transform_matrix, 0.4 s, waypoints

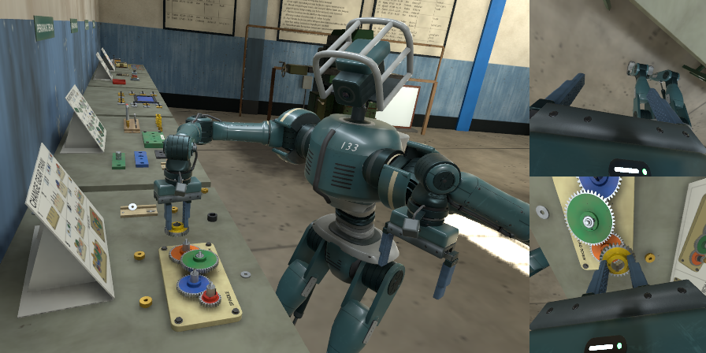R 503 -153 127, 0 0 -100, 99 -15 0, 33. L 273 373 208, -1 0 -100, 0 -100 0, 110. Base. Camera 908 662 607, -61 -72 -34, -78 61 10
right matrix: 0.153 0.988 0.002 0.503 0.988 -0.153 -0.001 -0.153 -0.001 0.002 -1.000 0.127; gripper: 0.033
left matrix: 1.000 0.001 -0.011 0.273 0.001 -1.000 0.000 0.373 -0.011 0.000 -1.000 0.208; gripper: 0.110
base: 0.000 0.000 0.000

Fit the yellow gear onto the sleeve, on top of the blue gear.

right matrix: 0.233 0.972 0.005 0.515 0.972 -0.233 0.003 -0.051 0.004 0.004 -1.000 0.119; gripper: 0.021
left matrix: 1.000 0.001 -0.011 0.272 0.001 -1.000 -0.001 0.372 -0.011 0.001 -1.000 0.208
